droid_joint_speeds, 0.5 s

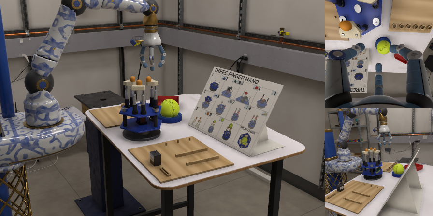R joints -3 23 -5 79 2 77 -63, 556 1 288, 3 0 -100, 47 88 1, 62, tips 0 -45 147, 31 18 147, -31 18 147. Torso joints 562. Base. Camera -172 -1566 650, 42 85 -31, 89 -45 -1

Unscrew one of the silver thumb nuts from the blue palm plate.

[0.11, -0.64, -0.06, 0.80, -0.04, -0.20, -0.14, 0.75, 0.000, 0.017, 0.000, -0.002, -0.001, 0.000, 0.000, -0.001, 0.000, 0.000, 0.000, 0.000, 0.000]
